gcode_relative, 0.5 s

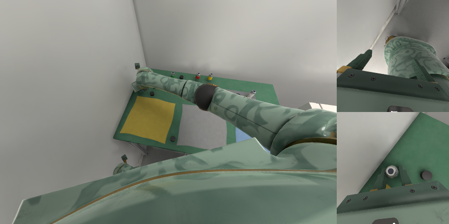R 632 42 808, 53 23 -82, 40 -92 0, 32. L 178 183 559, 0 1 -100, 0 -100 -1, 110. Base. Camera 131 -16 1351, 46 -12 -88, -24 -97 0

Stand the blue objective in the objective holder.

T1 G91 G1 X0.2 Y0.1 Z0.7 A0.0 B0.0 C0.0 S19.3
